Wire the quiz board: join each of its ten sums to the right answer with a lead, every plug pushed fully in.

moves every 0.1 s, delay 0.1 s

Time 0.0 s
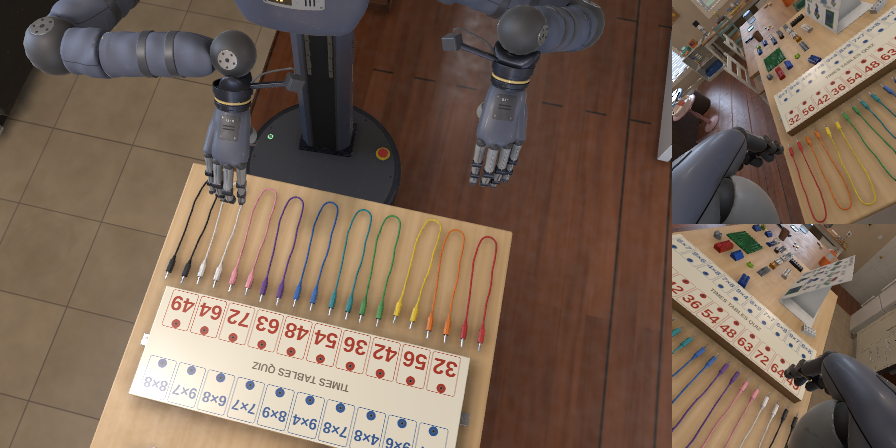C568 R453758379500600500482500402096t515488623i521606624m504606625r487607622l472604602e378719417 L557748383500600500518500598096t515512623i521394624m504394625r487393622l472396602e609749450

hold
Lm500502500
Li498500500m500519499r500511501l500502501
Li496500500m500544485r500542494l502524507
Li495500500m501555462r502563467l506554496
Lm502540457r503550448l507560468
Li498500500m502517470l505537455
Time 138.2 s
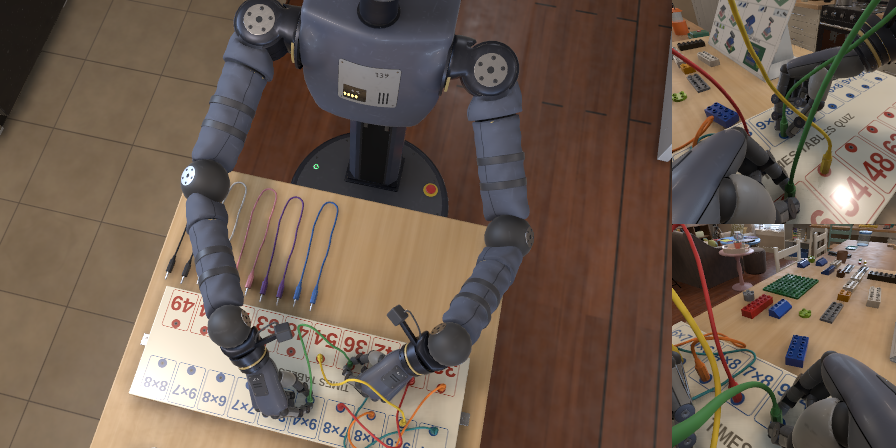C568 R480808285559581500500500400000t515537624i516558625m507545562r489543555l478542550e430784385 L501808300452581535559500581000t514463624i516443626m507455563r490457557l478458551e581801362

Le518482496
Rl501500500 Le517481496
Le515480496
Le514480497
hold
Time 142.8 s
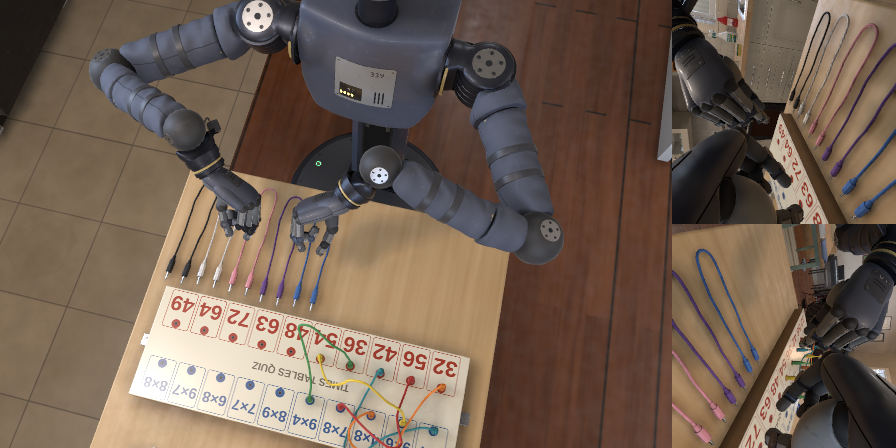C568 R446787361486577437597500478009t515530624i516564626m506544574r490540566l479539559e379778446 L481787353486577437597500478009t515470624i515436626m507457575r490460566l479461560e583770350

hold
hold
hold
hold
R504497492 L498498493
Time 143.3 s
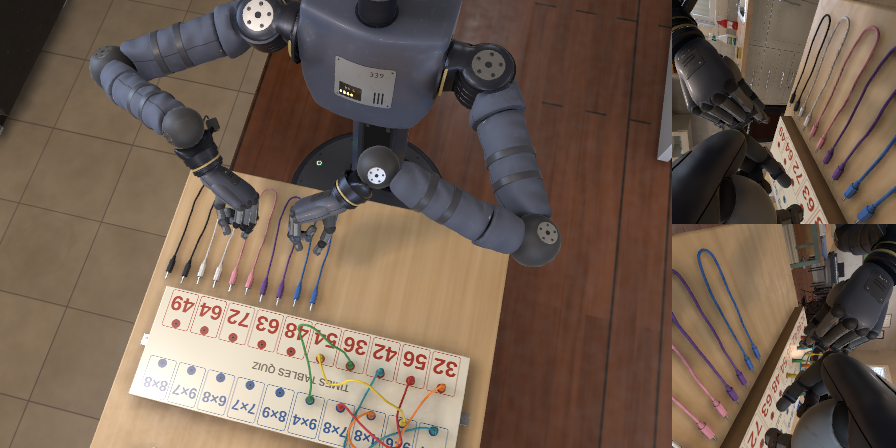C568 R445787361485577437597500477009t515530624i516564626m506544574r490540566l479539559e379778448 L480787353485577438597500477009t515470624i515436626m507457575r490460566l479461560e582770349

R511497483499500499500 L498499485499499501500
R516509473498500498500 L497511477499499503500
R518524468498500498500 L496526473499499503500
R517535470498500498500 L496535476499499503500
R514539476498500499500 L497537481499500503500
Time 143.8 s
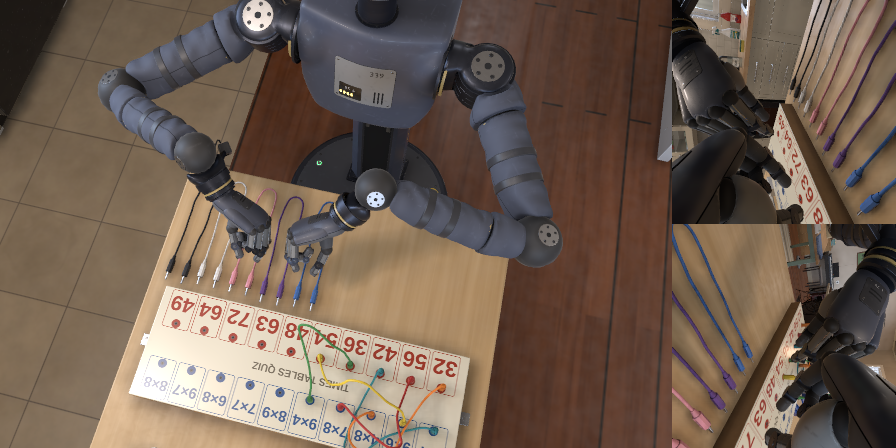C568 R453793349488576436597497477009t515530624i516564626m506544574r490540566l479539559e383783437 L479794343484575436598503479009t515470624i515436626m507457575r490460566l479461560e584775350

R509537485498500499500 L498533489499500502500
R504529493 L500525495
R501517498 L500514499
R500505500499500500500
hold
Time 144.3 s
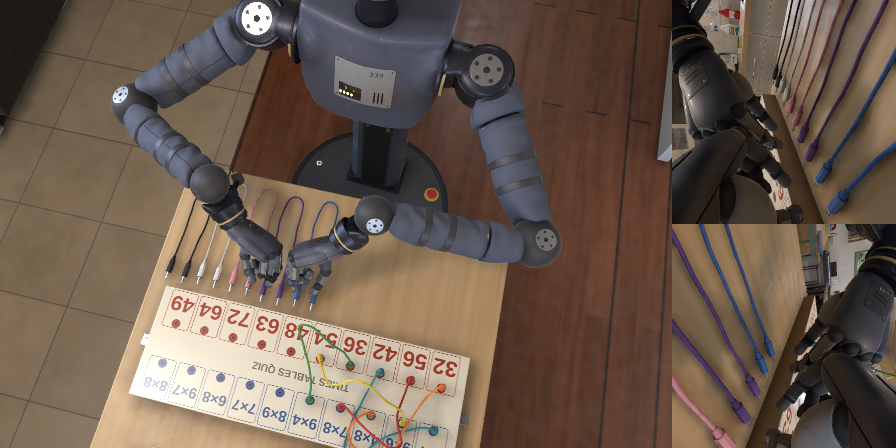C568 R456808343488575434597495477009t515530624i516564626m506544574r490540566l479539559e387792435 L478807338483574436598505479009t515470624i515436626m507457575r490460566l479461560e587784353

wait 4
L500499500
hold
hold
hold
R501509501494500501500
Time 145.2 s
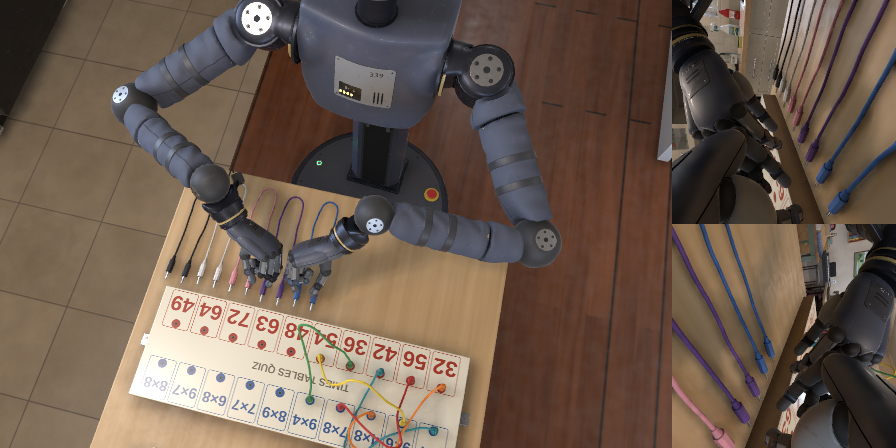C568 R456807343488574434597495477009t515530624i516564626m506544574r490540566l479539559e387792435 L478807338482574436598505479009t515470624i515436626m507457575r490460566l479461560e587784353

R501519501489500503500
R501522502487500503500
R501520502487500503500
R500517502491500502500 L500500500
R501512501495500501500
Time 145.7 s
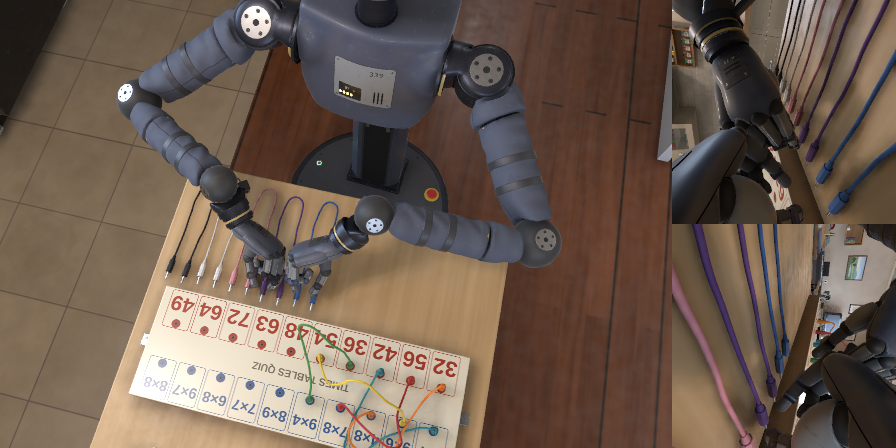C568 R456815343485561422597495478009t515530624i516564626m506544574r490540566l479539559e387799442 L478807338482574436598505479009t515470624i515436626m507457575r490460566l479461560e587784353

R501508500
R500505500
hold
hold
Rt502503501i500495500
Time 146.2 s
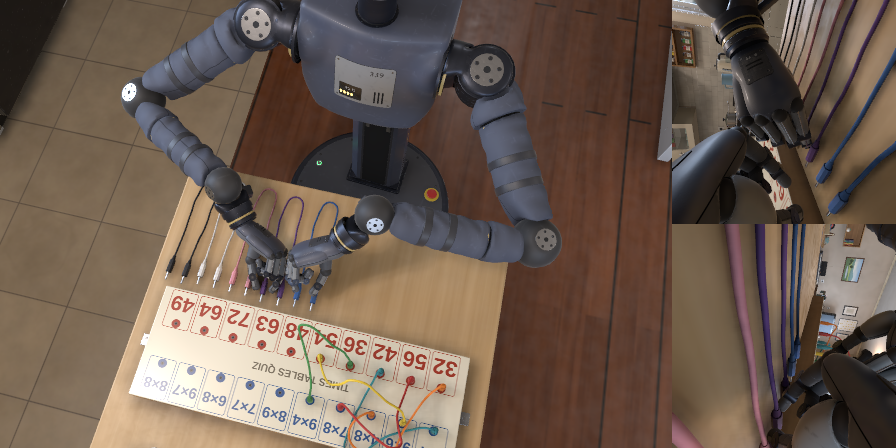C568 R456818343485557419597495478008t513531624i516564626m506544574r490540566l479539559e388801445 L478807338482574435598505479009t515470624i515436626m507457575r490460566l479461560e587784353

hold
Rt502504501i500494500
Rt502505500i501493500
Rt502506500i501492500
Rt502507500i501491499
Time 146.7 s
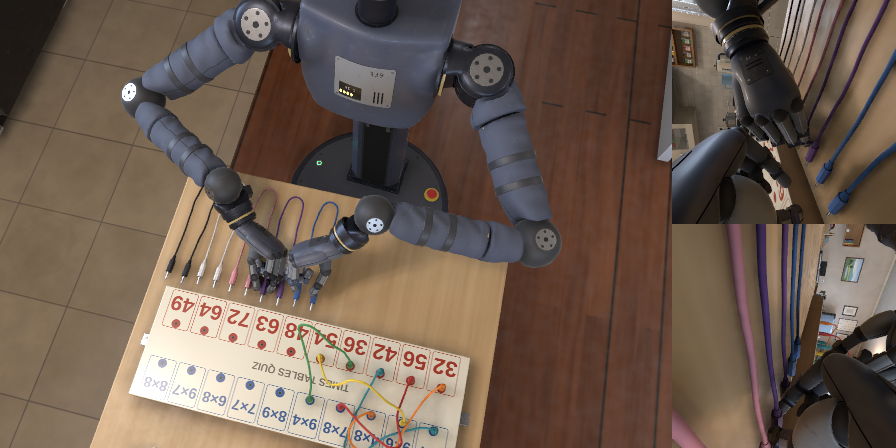C568 R456818343485557419597495478003t513534625i515560627m506544574r490540566l479539559e388801445 L478807338482574435598505479009t515470624i515436626m507457575r490460566l479461560e587784353

Rt502506498i501492497
Rt503511496i502488495m500500497r500500497l500500498
R499502500t503515494i503484493
R497497501m500500497r500500497l501500497
R493491502m500500497r500500497 L498500500
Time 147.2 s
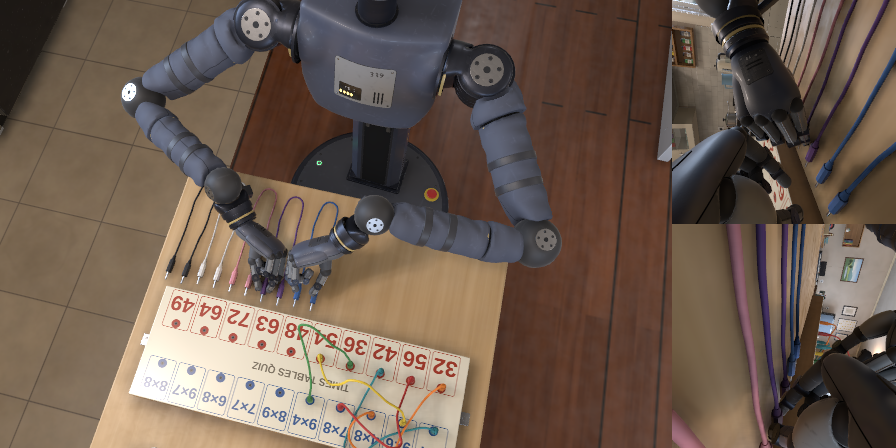C568 R456818343485557419597495478000t514536625i516558626m506544572r490540564l478540558e388801445 L478807338482574436598505479009t515470624i515436626m507457575r490460566l479461560e587784353

R482487503t502512496i502487495m500500497l501501498 L488501503498500501500
R472488506t501508498i501491498m500500497r500500497l500500498 L478504506496500501500
R469492507t501507498i501493498m500500497l500500498 L471509508495500501500
R472495506m500500497r500501498l500501498 L470512508496500501500
R483498503 L481509505497500501500
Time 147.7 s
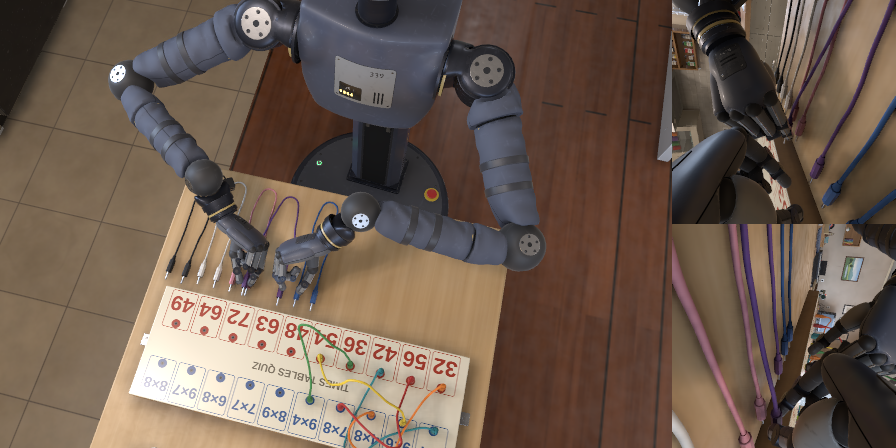C568 R446813346485557419597495478000t514535625i516557626m506544567r490540560l479540554e382792451 L469808340482571432598505479009t515470624i515436626m507457575r490460566l479461560e579788352

hold
hold
hold
hold
hold
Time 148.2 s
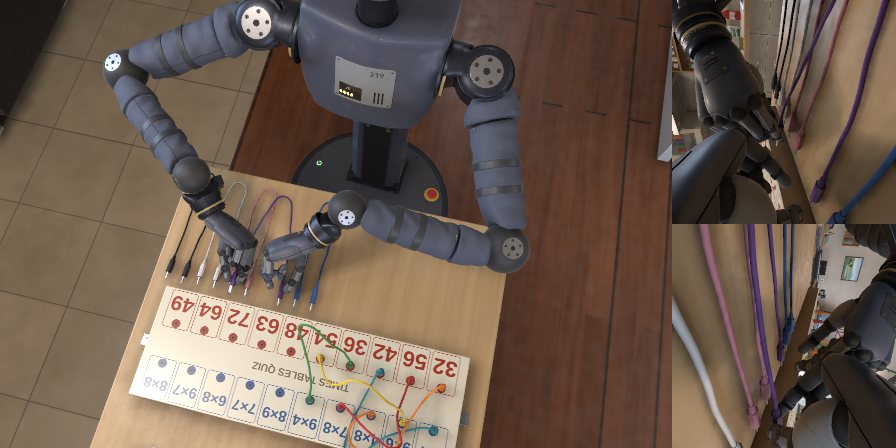C568 R442813346485557419597495478001t514535625i516557626m506544565r490541559l479541553e381789454 L465811341481569430598505479009t515470624i515436626m507457575r490460566l479461560e574790353

L500506500496499501500
L501511500492498501500
L501513501491497502500
L500513502491497502500e499514506
L500512502494498501500
